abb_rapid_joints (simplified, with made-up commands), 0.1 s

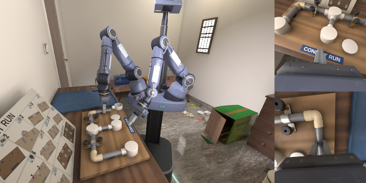R joints 25 22 4 123 -43 33 -110, 351 -334 38, 2 -4 -100, -82 -57 0, 19. L joints -64 64 -34 114 -29 -25 37, 442 -124 35, 51 -46 -73, -67 -75 1, 0. Torso joints 532. Base. Camera 1032 40 478, -91 -19 -36, -22 97 4
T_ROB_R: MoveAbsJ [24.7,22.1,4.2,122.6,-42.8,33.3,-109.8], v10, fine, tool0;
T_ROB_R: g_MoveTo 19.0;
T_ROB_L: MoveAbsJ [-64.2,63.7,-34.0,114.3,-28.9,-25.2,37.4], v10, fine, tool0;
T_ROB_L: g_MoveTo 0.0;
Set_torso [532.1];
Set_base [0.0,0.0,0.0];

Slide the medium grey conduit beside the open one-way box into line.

T_ROB_R: MoveAbsJ [25.5,21.8,4.6,122.5,-43.2,33.2,-112.2], v40, fine, tool0;
T_ROB_R: g_MoveTo 0.3;
T_ROB_L: MoveAbsJ [-62.8,65.3,-32.7,113.4,-29.9,-23.4,37.8], v150, fine, tool0;
Set_torso [530.6];
Set_base [0.0,-0.1,0.0];
